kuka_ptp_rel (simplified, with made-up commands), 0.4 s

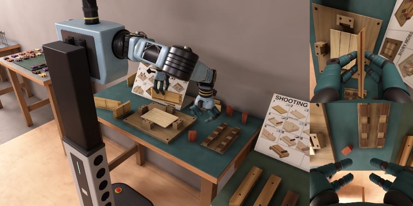R joints 75 112 -106 126 -104 63 -74, 260 -454 150, 0 0 -100, 0 -100 0, 32, tips 19 -24 109, 19 24 110, -19 24 109, -19 -25 109. L joints 77 -5 -101 80 79 -79 -82, 375 -110 152, -1 1 -100, 98 19 -1, 8, tips 19 11 130, 19 -13 131, -19 -13 130, -19 12 131. Torso joints 877. Base. Camera -592 -915 781, 65 58 -49, 65 -76 -4

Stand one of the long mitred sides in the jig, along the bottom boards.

R: PTP_REL {A1 -0.01, A2 -0.04, A3 0.00, A4 0.09, A5 -0.08, A6 0.04, A7 0.15}
R: GRIP(32.5)
L: PTP_REL {A1 -2.05, A2 -2.45, A3 -2.40, A4 -4.86, A5 -0.01, A6 2.94, A7 -6.36}
L: GRIP(0.0)
